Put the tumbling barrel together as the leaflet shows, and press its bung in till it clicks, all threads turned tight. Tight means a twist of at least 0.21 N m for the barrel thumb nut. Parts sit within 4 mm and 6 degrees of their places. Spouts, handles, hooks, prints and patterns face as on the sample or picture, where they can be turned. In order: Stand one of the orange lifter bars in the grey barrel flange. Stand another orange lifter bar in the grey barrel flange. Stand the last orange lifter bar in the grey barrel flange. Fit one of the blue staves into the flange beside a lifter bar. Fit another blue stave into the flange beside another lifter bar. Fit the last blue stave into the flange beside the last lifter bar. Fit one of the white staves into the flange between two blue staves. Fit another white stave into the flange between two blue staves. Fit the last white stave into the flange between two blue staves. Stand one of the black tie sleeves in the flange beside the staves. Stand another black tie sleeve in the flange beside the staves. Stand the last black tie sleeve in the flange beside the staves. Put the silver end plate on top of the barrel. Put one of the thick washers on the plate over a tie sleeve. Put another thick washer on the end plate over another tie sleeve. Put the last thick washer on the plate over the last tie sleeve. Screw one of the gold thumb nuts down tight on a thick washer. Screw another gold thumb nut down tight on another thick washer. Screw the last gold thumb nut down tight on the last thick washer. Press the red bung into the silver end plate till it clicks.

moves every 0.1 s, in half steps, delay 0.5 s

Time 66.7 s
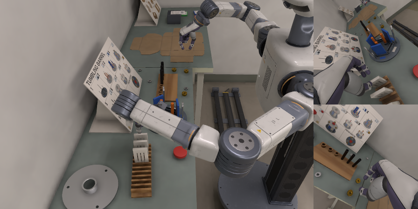C539 R533647550499600500400499510012t515528624i515566626m507543574r490540566l479539559e623621595 L476657412500600501502501400018t515470624i524437625m506436625r490460566l478461559e543618347

L500540500
L500538500t500496500i500505500m500505500
L500532500
L500524500t500496500i500505500m500505500
Lt500496500i500505500m500505500
Lt500496500i500505500m500505500
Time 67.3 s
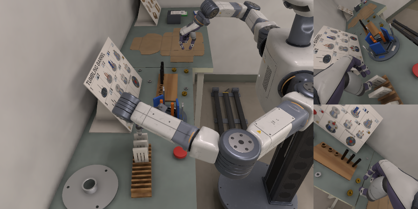C539 R533647550499600500400499510012t515528624i515566626m507543574r490540566l479539559e623621595 L476660412500600500502500400018t515470624i524437625m506436625r490460566l478461559e543619347

Lt500496500i500505500m500505500
Lt500497499i499502499m500501499
Lt501489496i499505498m499504497r500500498l501500499
Lt502481493i498508497m499507496r500500497l501500497
Lt502480492i498509496m499509495
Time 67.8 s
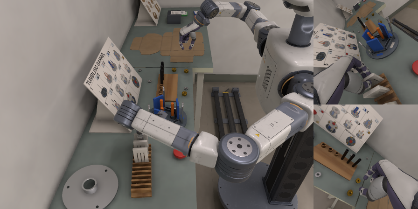C539 R533647550499600500400499510012t515528624i515566626m507543574r490540566l479539559e623621595 L476666412500600500502500400008t515465624i524443626m506443625r490460566l478461559e543623347

Li498510496r500500497
Lt502481493m499510496r500500497l501500498
L500488500l501500498
L500468500m500509496r500500497l500500498
L506440505500498500500l500500498e500470500
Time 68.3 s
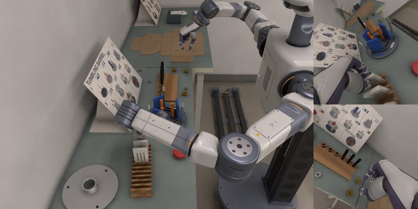C539 R533647550499600500400499510012t515528624i515566626m507543574r490540566l479539559e623621595 L476666412500600500502500400004t515464624i524444626m506444625r490460564l479461557e543623347

L515418516498494499500e505460497
L534414534498486499500r500499497l500499498e511454491
L553424555500474500500
L570444572500466500500
L580460581500462500500r500499499l500499499
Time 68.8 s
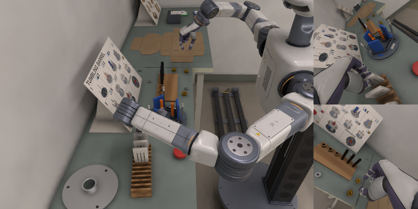C539 R533647550499600500400499510012t515528624i515566626m507543574r490540566l479539559e623621595 L476662412500600501502501400004t515464624i524445625m506445625r490460560l479460554e543622347

L585474585500460500500
L584480587500458500500e508460499
L576484580501462498500r500499499l500499499e501456511
L565486569501468498500
L549492550501476498500
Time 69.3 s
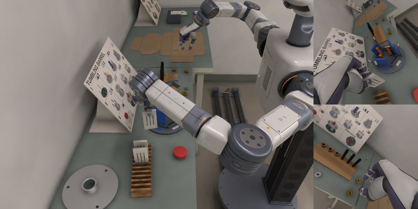C539 R533647550499600500400499510012t515528624i515566626m507543574r490540566l479539559e623621595 L487645423500600500521500402004t515463624i524445625m507445625r490459557l478459552e546612344

L528502529501484498500
L514508514
hold
hold
hold
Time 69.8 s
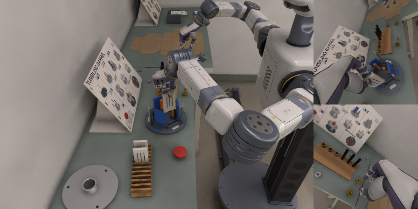C539 R533647550499600500400499510012t515528624i515566626m507543574r490540566l479539559e623621595 L506640442500600499549500413004t515463624i524445625m507445625r490458556l478458551e547603345

L500520500502498504500
L500542500503496505500
L500564500
L498570499e498524493
L500568500
L500556500
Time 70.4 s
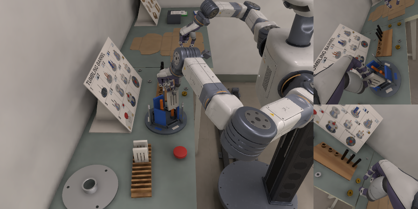C539 R533647550499600500400499510012t515528624i515566626m507543574r490540566l479539559e623621595 L508641445500600500554500416004t515463624i524445625m507445625r490458556l478458551e546601346

L500540500
L500526500
L500512500
hold
hold
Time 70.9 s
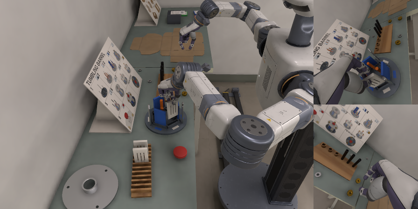C539 R533647550499600500400499510012t515528624i515566626m507543574r490540566l479539559e624620595 L508656445498600501555502416004t515463624i524445625m507445625r490458556l478458551e546608345

L500510500500500503500
L500520500
L500528500
L500524500
L500518500
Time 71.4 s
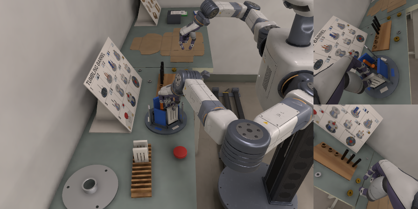C539 R533647550499600500400499510012t515528624i515566626m507543574r490540566l479539559e624620595 L508661445498600501555502416004t515463624i524445625m507445625r490458556l478458551e546609345

hold
hold
hold
Lt502485495i498507497m499507496r500499500
Lt501495499i499502499m500503499
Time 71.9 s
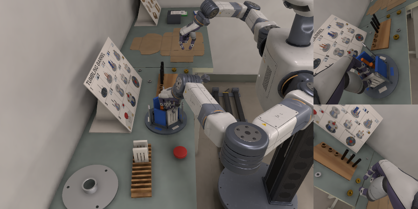C539 R533647550499600500400499510012t515528624i515566626m507543574r490540566l479539559e624620595 L508666445497600501555503416004t515463624i524445625m507445625r490458556l478458551e545612345

Lt500501500i500499500m500499500r500501500
Lt500503500i500497500m500497500r500501500
Lt500503500i500496500m500496500
Li500497500
Lt500501500i500497500m500497500r500500502l500501501
Lr500501504l500501503
L500496500t500502500i500497500m499497500r500501503l500502503
L500480500r500501506l501502506
